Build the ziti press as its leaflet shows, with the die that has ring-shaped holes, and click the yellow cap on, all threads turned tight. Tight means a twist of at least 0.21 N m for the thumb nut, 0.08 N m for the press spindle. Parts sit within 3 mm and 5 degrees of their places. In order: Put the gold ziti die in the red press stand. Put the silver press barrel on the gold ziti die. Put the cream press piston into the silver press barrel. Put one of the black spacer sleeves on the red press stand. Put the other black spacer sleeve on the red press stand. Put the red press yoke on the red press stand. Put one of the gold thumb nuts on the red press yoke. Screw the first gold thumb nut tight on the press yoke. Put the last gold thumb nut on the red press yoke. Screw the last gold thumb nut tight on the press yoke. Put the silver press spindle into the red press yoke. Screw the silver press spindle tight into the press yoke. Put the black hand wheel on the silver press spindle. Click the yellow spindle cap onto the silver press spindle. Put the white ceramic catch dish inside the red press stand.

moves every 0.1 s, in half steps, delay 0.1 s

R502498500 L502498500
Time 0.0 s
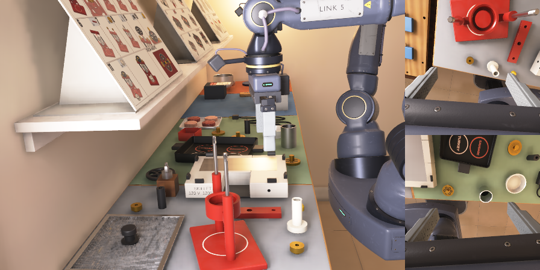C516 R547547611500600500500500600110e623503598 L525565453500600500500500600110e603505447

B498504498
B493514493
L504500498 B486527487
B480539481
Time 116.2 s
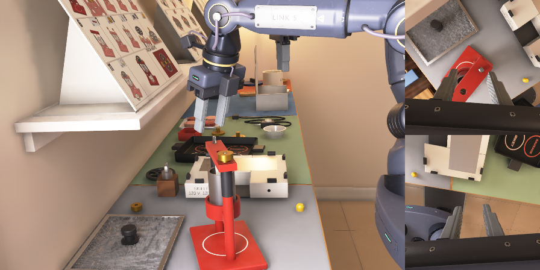C516 R551549561500600500487500599032e628505567 L497561471476594523569500572047e582510424

L480496559515468519500
L479500555513470519500
L480504550513470519500
L479508547511470520500
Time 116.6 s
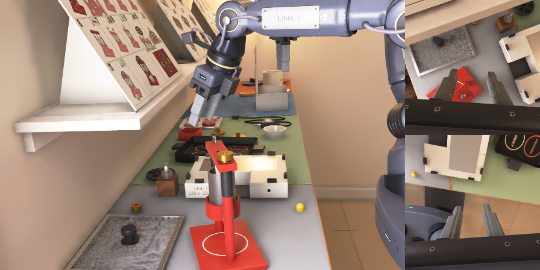C516 R551549561500600500487500599032e628505567 L492561483459588524551500586047e584509427

L479510540509472518500
L481510532508476517500
L480512526506476517500
L480518526506476515500
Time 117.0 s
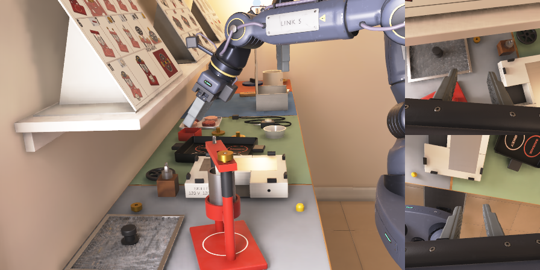C516 R551549561500600500487500599032e628505567 L488564491444580520533500594047e584508433

L469534532504476517500
L458552537504476517500
L451570535503482514500
L445582528502490508500
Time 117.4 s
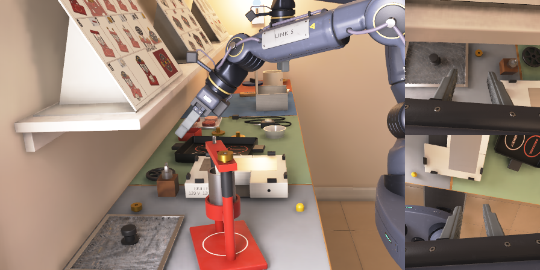C516 R551549561500600500487500599032e628505567 L479574498433573512517500598047e579511446

L442592523
L441594521500498502500
L442596523500498502500
L444592522500496502500
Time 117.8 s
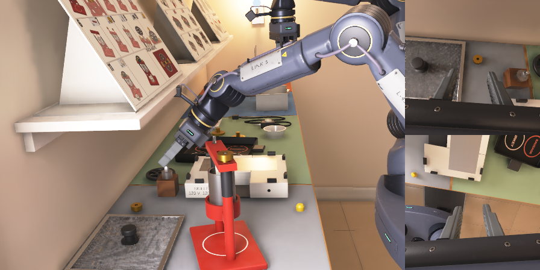C516 R551549561500600500487500599032e628505567 L467594504431572510515500599047e567521458

L441594521
L446588522501498504500
L456572515
L468552512
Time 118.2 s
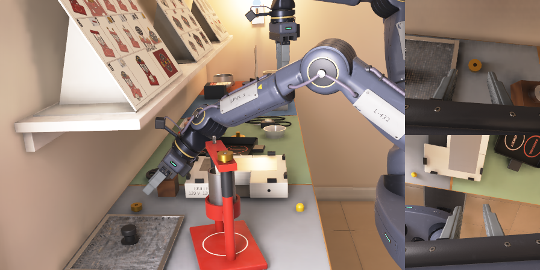C516 R551549561500600500487500599032e628505567 L455613509430571509513500599047e557537467

L484524504
L496508499
hold
hold
L490512500
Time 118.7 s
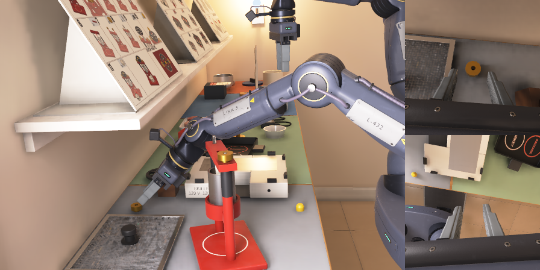C516 R551549561500600500487500599032e628505567 L453616510430571509513500599047e555540468

L478528501
L474534502
L478524501
L488512501
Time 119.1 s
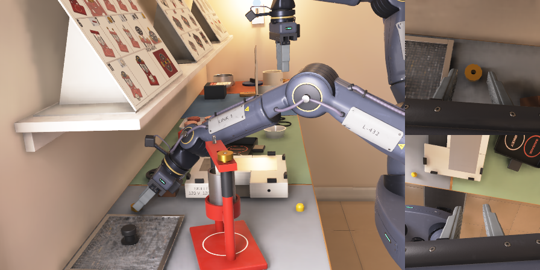C516 R551549561500600500487500599032e628505567 L448622510430571509513500599047e551548469

hold
L501498498
hold
L501498498500500500476
hold
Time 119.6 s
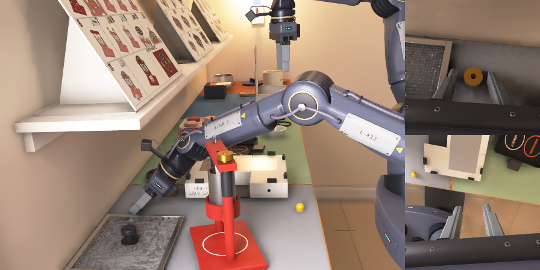C516 R551549561500600500487500599032e628505567 L447623510430571509513500599047e550549469

hold
hold
hold
hold
hold
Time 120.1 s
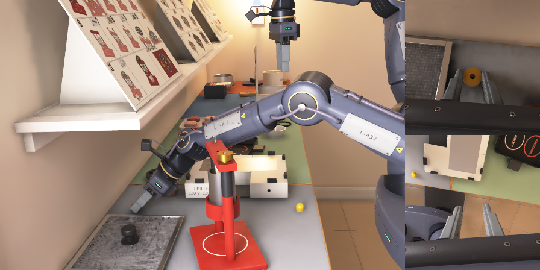C516 R551549561500600500487500599032e628505567 L447623510430571509513500599029e550549469

hold
L504494499500500500494
L505474497
L513450495
L532430486e525440475
L552418477e540420470
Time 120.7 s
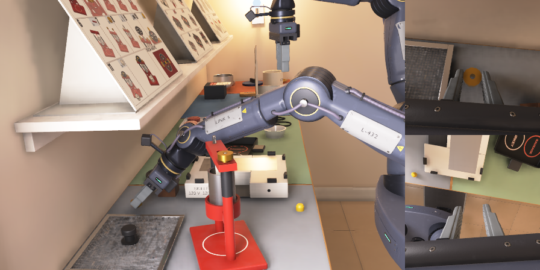C516 R551549561500600500487500599032e628505567 L449616510430571509513500599029e553542467

L561412472e550414467
L563412472e555420464
L563412472
L565412470
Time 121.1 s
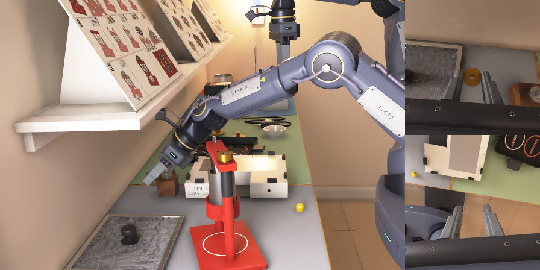C516 R551549561500600500487500599032e628505567 L461598504430571509513500599029e565524459

L563412470
L563412472
L563412472
L565414470500498500500
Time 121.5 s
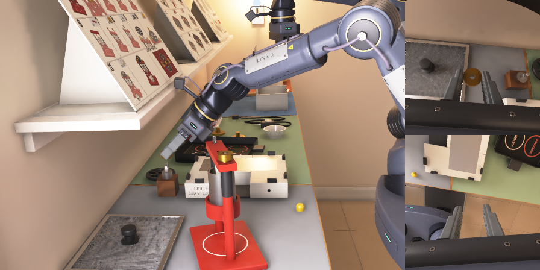C516 R551549561500600500487500599032e628505567 L474580499430571509513500599029e578512449

L566418459500494500500
L565430447500488500500
L566444432500478500500
L565458420500472500500
